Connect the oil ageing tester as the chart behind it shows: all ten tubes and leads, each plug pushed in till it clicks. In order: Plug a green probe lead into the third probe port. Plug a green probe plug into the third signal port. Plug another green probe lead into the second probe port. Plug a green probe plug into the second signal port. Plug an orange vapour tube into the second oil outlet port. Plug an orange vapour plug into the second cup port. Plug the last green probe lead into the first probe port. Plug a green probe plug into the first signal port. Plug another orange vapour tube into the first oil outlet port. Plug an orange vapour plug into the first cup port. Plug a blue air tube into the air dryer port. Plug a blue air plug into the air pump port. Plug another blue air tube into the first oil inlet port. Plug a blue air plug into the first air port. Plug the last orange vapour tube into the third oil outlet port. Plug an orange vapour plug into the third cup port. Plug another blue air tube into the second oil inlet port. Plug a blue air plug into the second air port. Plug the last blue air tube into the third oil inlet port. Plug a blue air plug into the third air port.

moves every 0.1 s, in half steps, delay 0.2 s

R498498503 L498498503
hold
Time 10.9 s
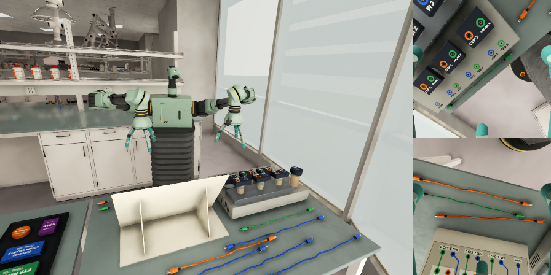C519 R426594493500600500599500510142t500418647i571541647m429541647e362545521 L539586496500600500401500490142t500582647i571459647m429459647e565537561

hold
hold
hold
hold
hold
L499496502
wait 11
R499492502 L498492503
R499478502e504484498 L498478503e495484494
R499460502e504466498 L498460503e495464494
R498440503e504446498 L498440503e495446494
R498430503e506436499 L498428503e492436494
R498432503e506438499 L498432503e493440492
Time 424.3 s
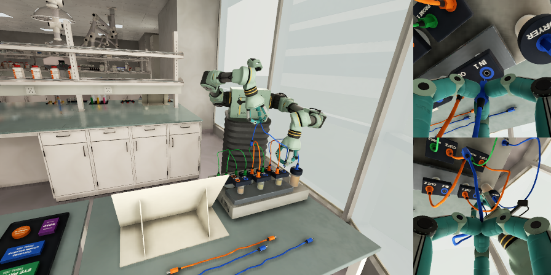C519 R572559492542591509589458518000t500491633i506504633m494503633e509515546 L607611482486599496595515529008t500512632i509494632m489493632e663562536

hold
hold
hold
hold
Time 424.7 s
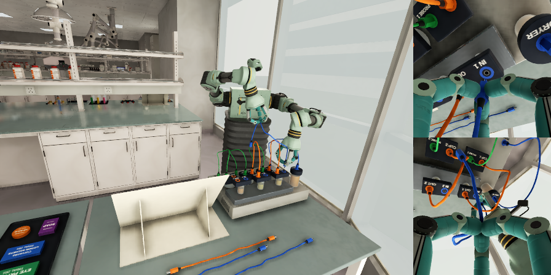C519 R572559492542591509589458518000t500491633i506504633m494503633e509515546 L607611482486599496595515529008t500512632i509494632m489493632e663562536

L500498503
L500504503
L502512501501500498500
L502516501
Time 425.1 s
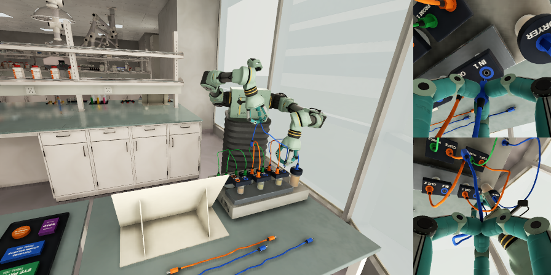C519 R572559492542591509589458518000t500491633i506504633m494503633e509515546 L607611482486599496595515529008t500512632i509494632m489493632e663562536

L499516502
L499514502
L500514503
L500512503
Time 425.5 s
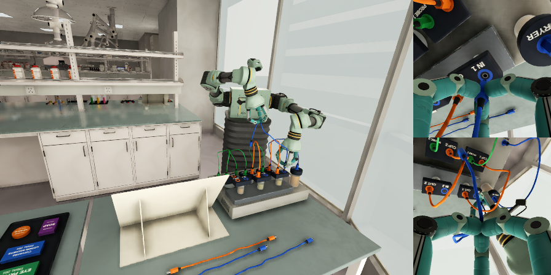C519 R572559492542591509589458518000t500491633i506504633m494503633e509515546 L607614482487599496595514529008t500512632i509494632m489493632e662564536

L500512503
L500510503
L500508503
L500506503
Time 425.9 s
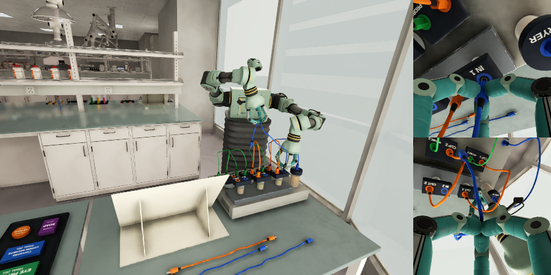C519 R572559492542591509589458518000t500491633i506504633m494503633e509515546 L607616482487599496595514529008t500512632i509494632m489493632e662565536

hold
hold
hold
hold
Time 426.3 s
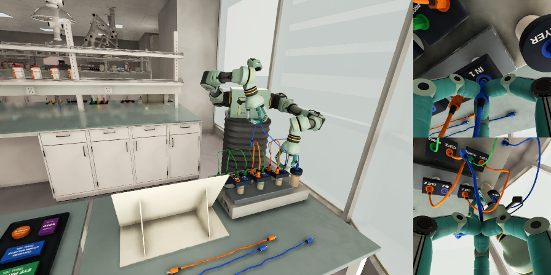C519 R572559492542591509589458518000t500491633i506504633m494503633e509515546 L607617482487599496595514529008t500512632i509494632m489493632e662565536

L499510504
L499516504
L499522504
L500524503t500490493i478508481m523508481
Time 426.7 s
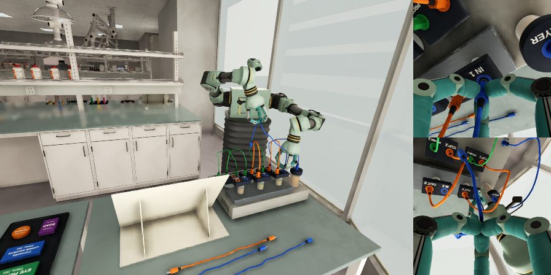C519 R572559492542591509589458518000t500491633i506504633m494503633e509515546 L607617482487599496595514529008t500512632i509494632m489493631e662566536

L500524503
hold
L500510503
L501500506
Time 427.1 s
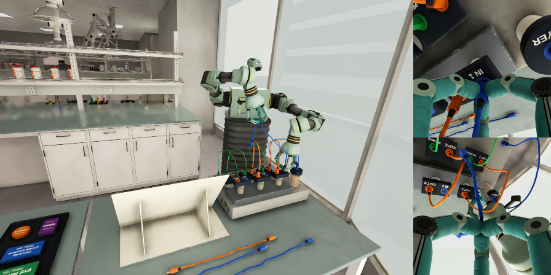C519 R572559492542591509589458518000t500491633i506504633m494503633e509515545 L607619482486599496595514529008t500512631i509494632m489493631e662567537

hold
hold
Li477509481
hold
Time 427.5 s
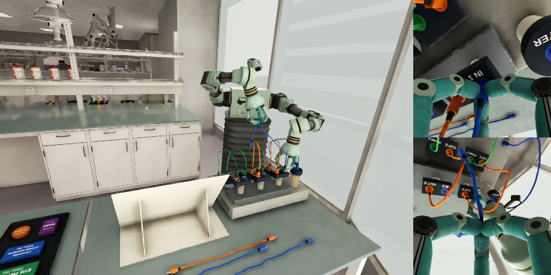C519 R572559492541591509589458518000t500491633i506504633m494503633e509515546 L607619482487599496595514529008t500512631i509494632m489493631e662567537

L499500504
Li477509480m524508480
hold
hold
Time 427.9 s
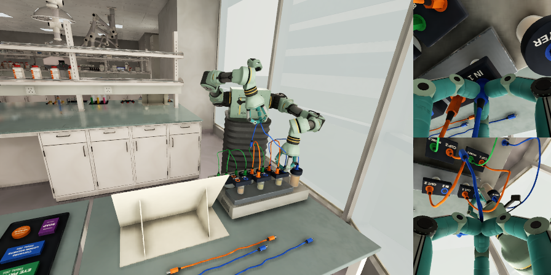C519 R572559492542591509589458518000t500491633i506504633m494503633e509515546 L607619482487599496595514529008t500512631i509494632m489493631e662567537

hold
L499498504t500495496i487505491m513505491
Lt500499500i499500500m501500500
Lt500502500i501499500m499499500
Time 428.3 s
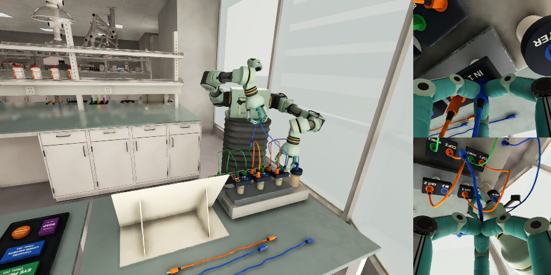C519 R572559492542591509589458518000t500491633i506504633m494503633e509515546 L607619482487599496595514529008t500512631i509494632m489493631e662567537

L502496504t500503500i502499500m498498500
L502492504t500504500i503498500m498498500
L502484504t500505500i506497500m496497500
L505470504i506497500m496498500
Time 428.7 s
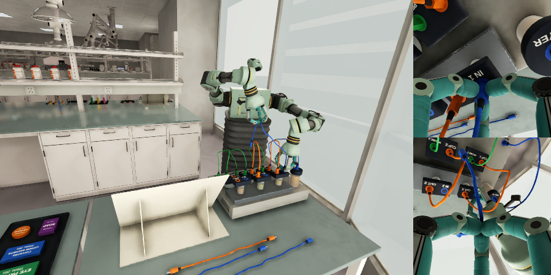C519 R572559492542591509589458518000t500491633i506504633m494503633e509515546 L607619482487599496595514529013t500514632i511493632m486492632e662567537

L512458507t500503500i504498500m498499500
L529448512t500501501m500500501
L545442517t500501501
L551432519i501501500
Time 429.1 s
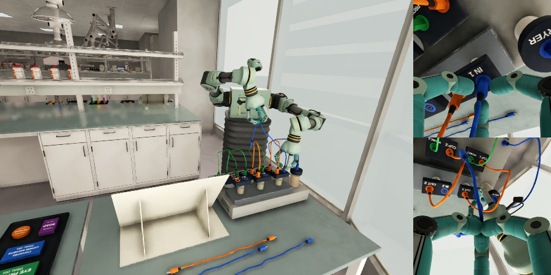C519 R572559492542591509589458518000t500491633i506504633m494503633e509515546 L608614482487599496595514529023t500519632i516490632m483489632e664563537

L548418517499500502500
R504498508 L533396513499500504500
R507498510 L518380509498500509500
R517496518 L504370511497500513500
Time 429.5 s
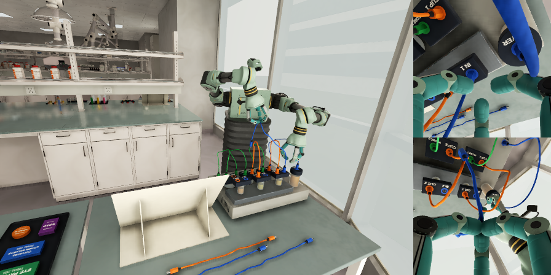C519 R572559492541591509589458518000t500491633i506504633m494503633e509515546 L616602485486599495595515529023t500520633i517491632m483490633e671556539

R525492524 L498374519495500516500
R537490534 L490394543494502521500e529480515
R548488542 L484422571493502522500
R558488550 L476450600493502525500
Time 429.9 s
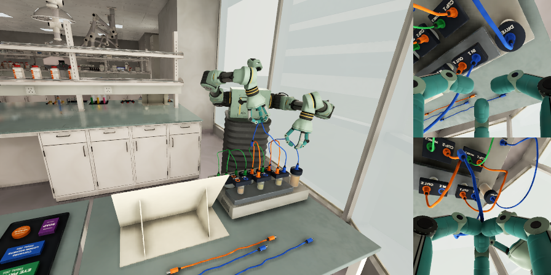C519 R575559494541591509589458518000t500491633i506504633m494503633e509514546 L617584486479598494593522529023t500520633i517491632m483490633e675547540

R564486554 L471470619492500527500
R566486558 L467482631492500527500
R566486558498500499500 L465486634492500527500
R563486556 L465488634494500528500
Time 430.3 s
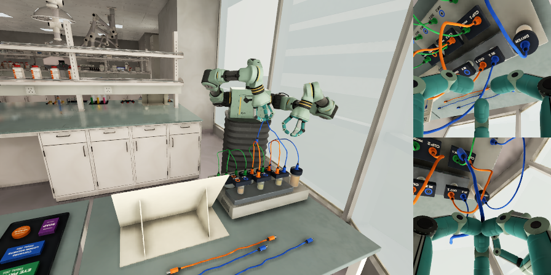C519 R584557501541591509589458518000t500491633i506504633m494503633e511512547 L612576501466593489590535527023t500520633i517491632m483490633e684554545

R559486551 L465488627495502526500
R550488543 L471490604496502522500
R540490536 L478492574496502515500
R528492526 L487496543498500509500
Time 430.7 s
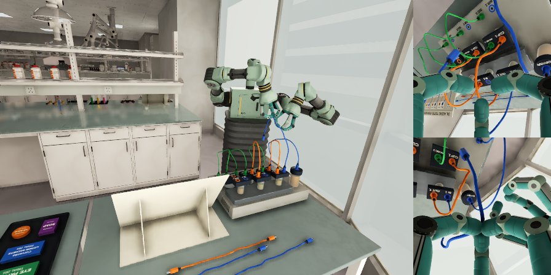C519 R595555510541591508589458519000t500491633i506504633m494503633e514510547 L607574521453587485583549525023t500520633i517491632m483490633e689563549

R517494518
R507496510 L495498509
hold
hold
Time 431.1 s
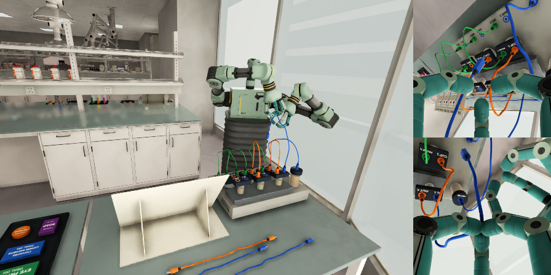C519 R600554513542591508589458519000t500491633i506504633m494503633e516509547 L605573528449584484581554524023t500520633i517491632m483490633e689565549

hold
hold
hold
L496498502
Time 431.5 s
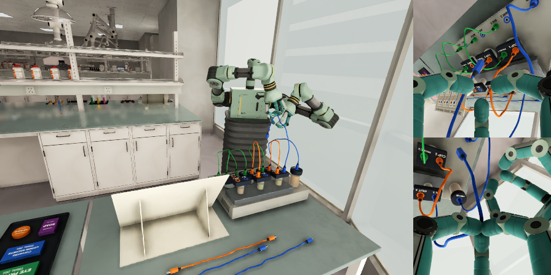C519 R600554514542591508589457519000t500491633i506504633m494503633e516509547 L605573529448584484581554524023t500520633i517491632m483490633e689565549

R496496502
hold
hold
hold
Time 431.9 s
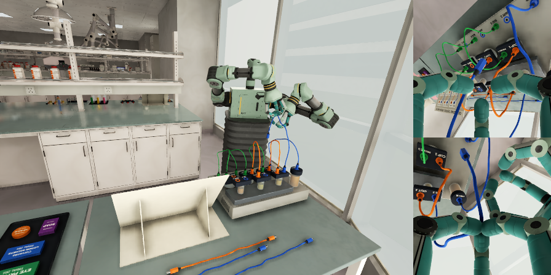C519 R600554514542591508589457519000t500491633i506504633m494503633e516509547 L605573528448584484581554524023t500520633i517491632m483490633e689565549

hold
R498498503
hold
hold
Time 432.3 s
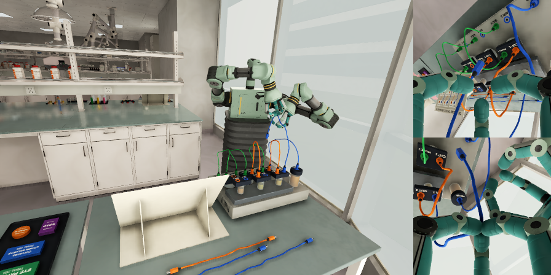C519 R600554514542591508589457519000t500491633i506504633m494503633e516509547 L605573528448584484581554524023t500520633i517491632m483490633e689565549

hold
hold
hold
hold
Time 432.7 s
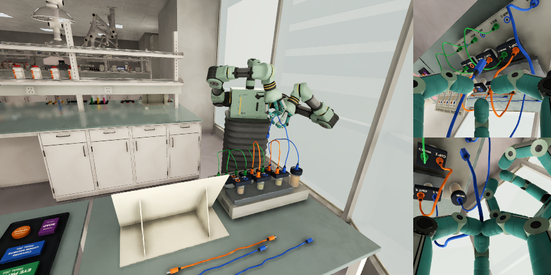C519 R600554514542591508589457519000t500491633i506504633m494503633e516509547 L605573528448584484581554524023t500520633i517491632m483490633e689565549

hold
hold
L496498502t500501500i500499501m499500500
L492504501t500507500i506496501m493497500
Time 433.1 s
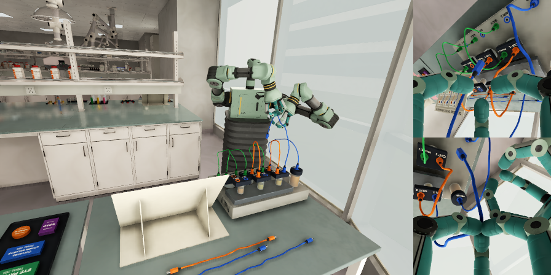C519 R600554514542591508589457519000t500491633i506504633m494503633e516509547 L605573528448584484581554524023t500520633i517491632m483490633e689565549

L482514497t500507500i506496500
L468530493
L457542487500500503500t500502500
L451550485
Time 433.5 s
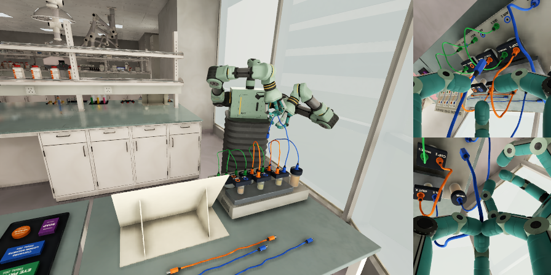C519 R600554514542591508589457519000t500491633i506504633m494503633e516509547 L603575528448584484581554524035t500526633i522487633m478487633e688567548

L453550486
L457544490
L465538493
L472528496
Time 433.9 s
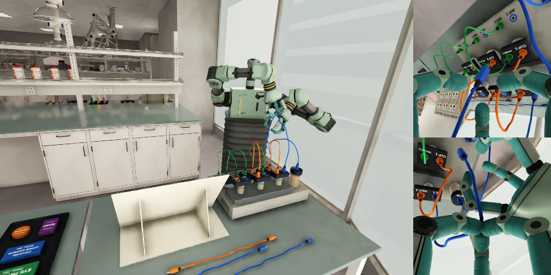C519 R600554514542591508589457519000t500491633i506504633m494503633e516509547 L596583525447584485580555524038t500527633i523487632m477487633e683573547

L481520498
hold
R498498503 L494502501
hold
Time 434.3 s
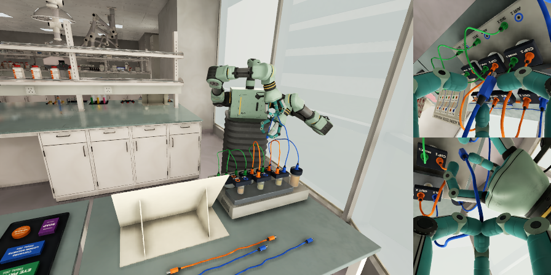C519 R600554514542591508589457519000t500491633i506504633m494503633e516509547 L592588524447584485580555524038t500527633i523487632m477487633e680576546

hold
L499498502t500494500i496502500m505503500
L499500502
Lt500495500i496502500m505503500
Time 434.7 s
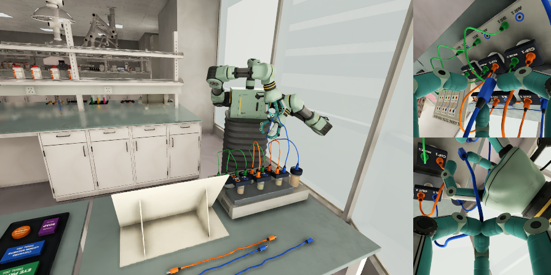C519 R600554514542590508589457519000t500491633i506504633m494503633e516509547 L592588524447584484580555524036t500526633i523487632m477487633e680576546

Lt500497500i496503500m505503500
Lt500497500i496503500m505503500
Lt500497500i496503500m505503500
Lt500496500i496502500m505503500
